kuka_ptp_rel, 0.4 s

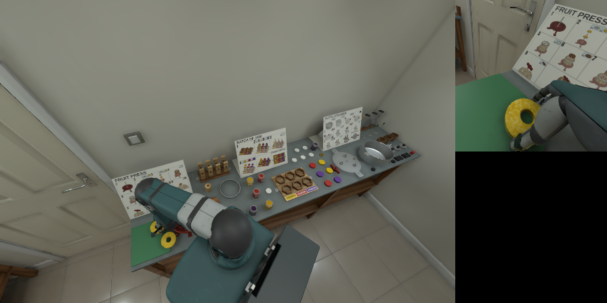R joints -7 99 84 -44 31, 543 93 24, 10 33 -94, 96 -29 0, 55, tips 15 -2 125, 15 92 126, 6 44 66. Torso joints 975. Base. Head -53 49. Camera -13 111 1125, 40 -53 -75, -80 -60 0

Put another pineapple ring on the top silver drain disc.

PTP_REL {A1 0.36, A2 -5.30, A3 6.89, A4 -1.52, A5 0.14}
GRIP(39.5)
SET_middle({middle_x 0.0, middle_y 1.1, middle_z -3.8})
